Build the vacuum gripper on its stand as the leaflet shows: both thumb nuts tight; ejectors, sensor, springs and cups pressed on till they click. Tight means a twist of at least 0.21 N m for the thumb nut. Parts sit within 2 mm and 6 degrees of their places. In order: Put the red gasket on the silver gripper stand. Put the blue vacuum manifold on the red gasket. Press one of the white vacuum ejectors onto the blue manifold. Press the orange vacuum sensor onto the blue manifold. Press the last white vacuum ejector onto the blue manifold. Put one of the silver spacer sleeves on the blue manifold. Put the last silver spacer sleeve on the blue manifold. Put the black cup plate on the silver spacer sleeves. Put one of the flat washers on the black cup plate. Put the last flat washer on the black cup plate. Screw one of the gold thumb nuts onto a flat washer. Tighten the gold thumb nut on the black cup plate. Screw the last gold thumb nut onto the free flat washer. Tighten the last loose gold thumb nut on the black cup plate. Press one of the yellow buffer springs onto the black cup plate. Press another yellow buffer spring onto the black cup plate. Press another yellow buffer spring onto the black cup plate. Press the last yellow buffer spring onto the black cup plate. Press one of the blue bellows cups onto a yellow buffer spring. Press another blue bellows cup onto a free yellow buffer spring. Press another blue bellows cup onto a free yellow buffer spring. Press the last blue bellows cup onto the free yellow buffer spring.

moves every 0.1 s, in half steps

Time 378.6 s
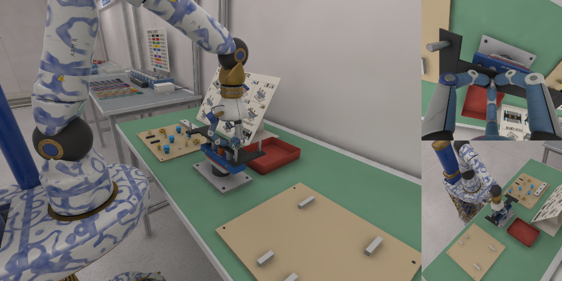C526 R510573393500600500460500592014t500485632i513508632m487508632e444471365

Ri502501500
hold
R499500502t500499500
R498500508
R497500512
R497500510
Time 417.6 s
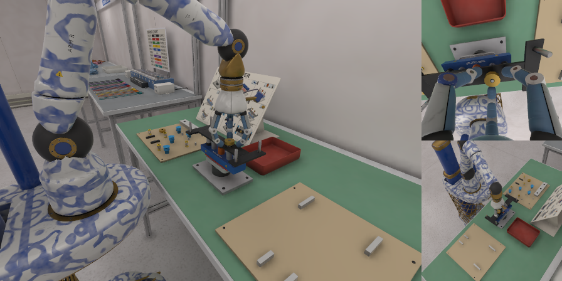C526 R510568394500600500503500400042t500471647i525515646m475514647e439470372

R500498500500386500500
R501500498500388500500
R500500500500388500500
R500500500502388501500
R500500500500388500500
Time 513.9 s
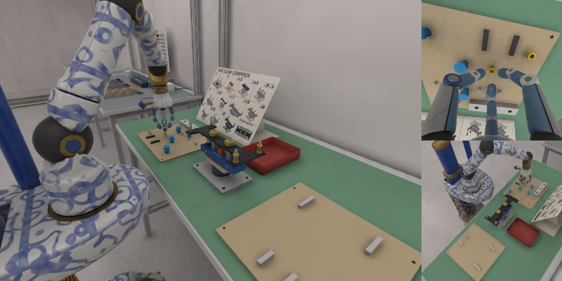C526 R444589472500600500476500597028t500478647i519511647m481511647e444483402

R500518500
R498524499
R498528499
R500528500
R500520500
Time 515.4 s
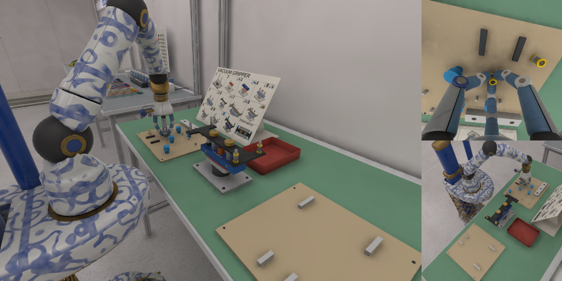C526 R444597472500600500476500597009t500489646i512506647m489506646e446486406

R501490498
R500476500
R500454500
R502432499
R508412494t500512494i483490490m514493492
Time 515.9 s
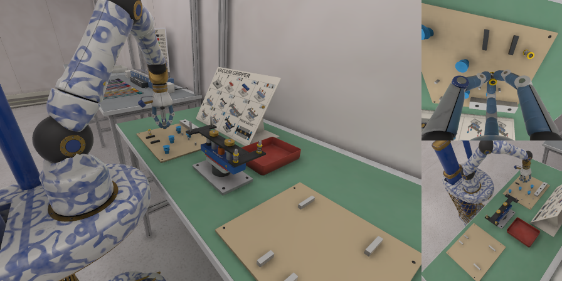C526 R444585471500600501476499597008t500489646i511506647m489506646e444482401

R513396489t500514493i481489488m516492490
R527392478t500515492i479488487m518491489
R539396469t500516492i478487486m519490488
R557410457
R572428447i479486485m519491488
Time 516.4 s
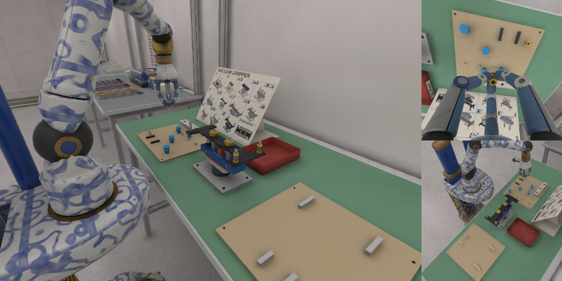C526 R455558463500600501476499597007t500490646i511507647m489505646e438474388

R583452437
R590470433
R593486430
R593496430
R593500432t500512493i481488488m516493491
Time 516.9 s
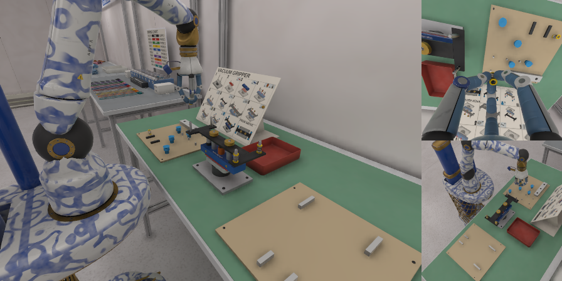C526 R480552445500600501476499597007t500490646i512507647m489506646e438471378

R590502433t500514492i479487486m518492489
R578504440t500510495i484489490m513495493
R562508454
R538512473
R518514486i483489489
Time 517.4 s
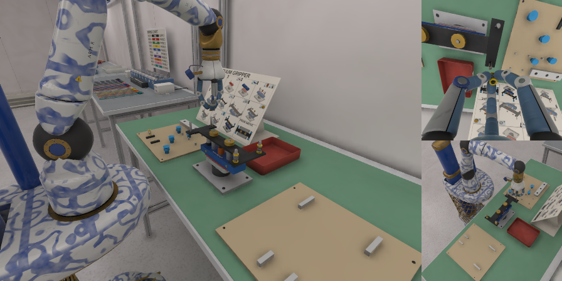C526 R497554433500600500476500597008t500490647i512506647m489506646e444472374

R506510493
R501504498
hold
hold
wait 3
R499502498
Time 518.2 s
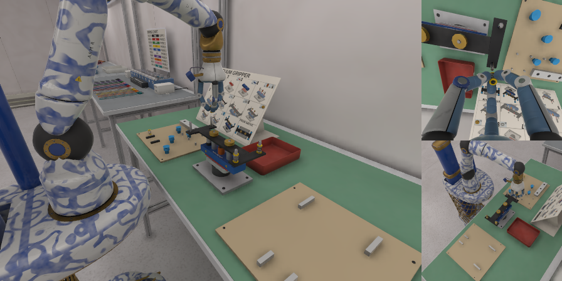C526 R497555433500600500476500597008t500490647i512506647m489506646e444472374

R497504495502500501500t501511494m514496493
R497506495504500501500
R499508496
R499510496502500501500
R499512498
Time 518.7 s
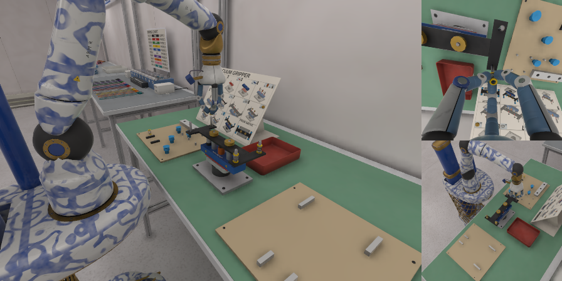C526 R496557432500600502476498597008t500490647i512506647m490507646e443472373

R500510500
R500510500t501510495i481491489m512494493
R500512500
R500512500t501511494i480492488m512492493e507502496
R500510500e507500496
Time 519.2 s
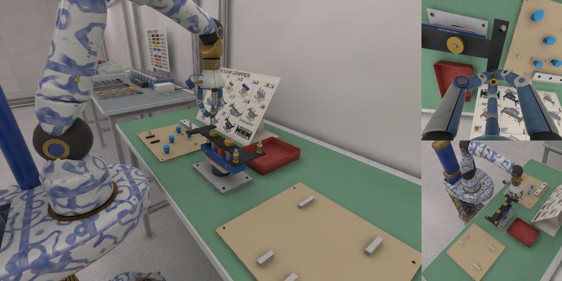C526 R496561432500600502476498597008t500490646i512506647m490508646e444472373

R500510500t501511494i480491488m513491492e505500497
R500510500t501511493i479491487m514491491
R500510500t501512493
R500510500t501512494m515491491
R500512500t501512494
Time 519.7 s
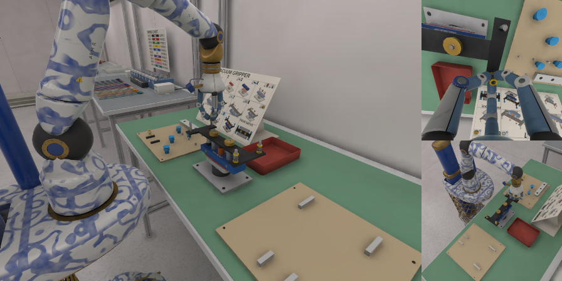C526 R496563432500600502476498597008t500490646i511507647m489506646e446472373

R500512500t501512494i479489487
R500510500t501510495i482490489m513495493
R500510500501500498500t501510495i482489488
R500510500t501510495
R500510500t501510495
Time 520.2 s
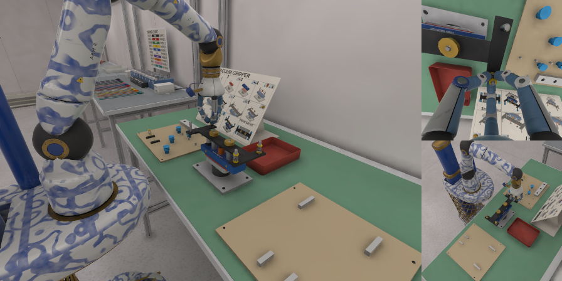C526 R496566432500600503476498597008t500490646i511507647m488505646e446473374

R502512501
R500510500
R500504500
Rt501512494i480488487m516496492
Rt501513493i479487485m518495490
Rt501515492i478486485m520494489
Rt501508496i488493493m510496495
R502500501t500499500i499500500m500500501
Ri501500500m499500500
R500500500t500498500i501501500m498501500
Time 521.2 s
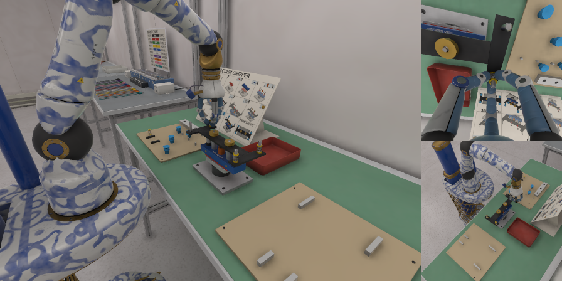C526 R496568432500600503476498597011t500488647i513508647m488506646e447473374

Rt500498499i501501499m498501499
Rt500497500i501501500m498502500
Rt500491500i506503499m493505500
Rm495504501
Ri504502500
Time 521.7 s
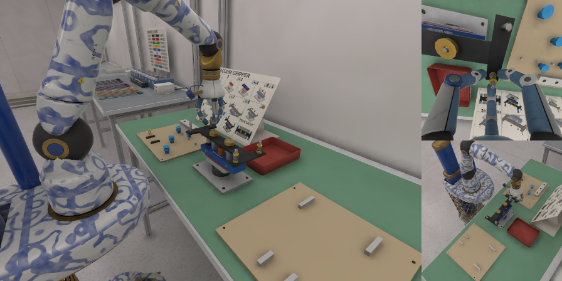C526 R496568432500600503476498597026t500479646i518511646m482510646e447473374

R500496500
R500484500
R495470505
R475458516500504500500
R452456533500510500500
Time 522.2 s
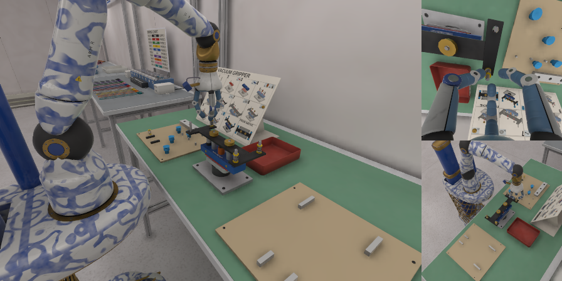C526 R493561434501600503478498598027t500479646i519511647m482511647e444472374

R423470554499516502500
R403488569498522501500
R394498573498524501500
R394498573500524500500
R394500571500522500500
